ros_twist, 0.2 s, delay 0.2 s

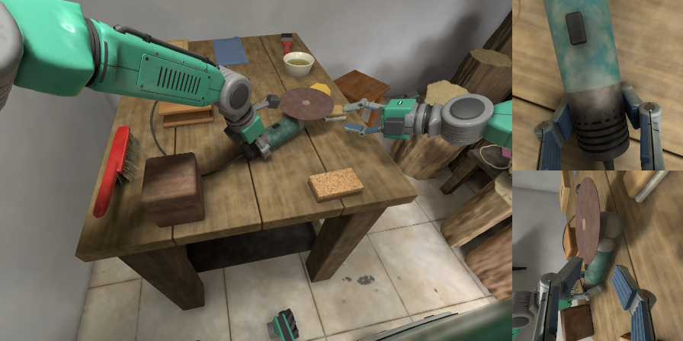R 512 -378 99, 72 58 -38, -35 -16 -92, 37. L 553 -157 20, 16 -34 -93, -91 -42 0, 49. Camera 117 -26 468, 62 -18 -77, -28 -96 0

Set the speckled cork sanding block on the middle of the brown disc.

right_twist: {linear: {x: -0.026, y: 0.021, z: 0.020}, angular: {x: -0.09, y: 0.26, z: -0.13}}
right_gripper: {position: 0.040}
left_twist: {linear: {x: 0.000, y: 0.000, z: 0.000}, angular: {x: 0.00, y: 0.00, z: 0.00}}
left_gripper: {position: 0.039}
